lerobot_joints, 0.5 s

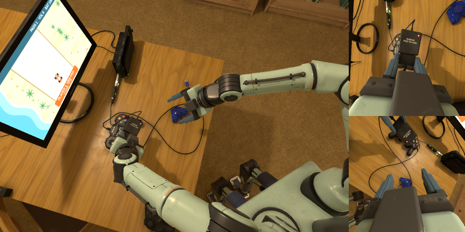R joints -24 40 23 86 -37 29 -41, 417 207 182, 33 56 -76, 91 2 40, 77. L joints 23 13 -8 99 38 30 -124, 426 408 131, 59 -14 -79, -71 -56 -43, 43. Torso joints 253. Camera 168 379 893, 31 -20 -93, -50 -87 2
{"right_j1.pos": -23.7, "right_j2.pos": 39.7, "right_j3.pos": 22.8, "right_j4.pos": 85.5, "right_j5.pos": -36.9, "right_j6.pos": 29.0, "right_j7.pos": -40.6, "right_grip.pos": 82, "left_j1.pos": 23.3, "left_j2.pos": 13.0, "left_j3.pos": -8.0, "left_j4.pos": 98.7, "left_j5.pos": 37.5, "left_j6.pos": 29.7, "left_j7.pos": -124.2, "left_grip.pos": 45, "t1.pos": 252.6}

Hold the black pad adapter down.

{"right_j1.pos": -15.0, "right_j2.pos": 61.2, "right_j3.pos": 42.5, "right_j4.pos": 65.9, "right_j5.pos": -34.1, "right_j6.pos": 34.2, "right_j7.pos": -74.2, "right_grip.pos": 82, "left_j1.pos": 30.9, "left_j2.pos": 15.5, "left_j3.pos": -1.6, "left_j4.pos": 99.4, "left_j5.pos": 45.3, "left_j6.pos": 36.3, "left_j7.pos": -149.8, "left_grip.pos": 35, "t1.pos": 252.6}
